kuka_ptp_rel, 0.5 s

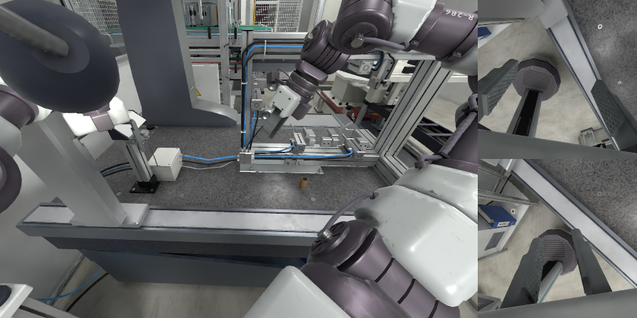R joints 21 121 4 120 -65 42 127, 368 -390 396, 32 29 -90, 17 -96 -24, 36. L joints 104 -23 21 2 -46 -111 71, 612 -87 360, 0 0 -100, 0 -100 0, 104. Torso joints 686. Camera 117 -62 649, 57 -53 -62, -68 -73 0

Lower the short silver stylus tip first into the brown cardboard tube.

R: PTP_REL {A1 20.27, A2 -18.82, A3 -20.72, A4 5.22, A5 6.62, A6 -14.17, A7 -3.05}
R: GRIP(35.8)
L: PTP_REL {A1 0.06, A2 0.13, A3 0.08, A4 -0.17, A5 -0.28, A6 0.06, A7 0.18}
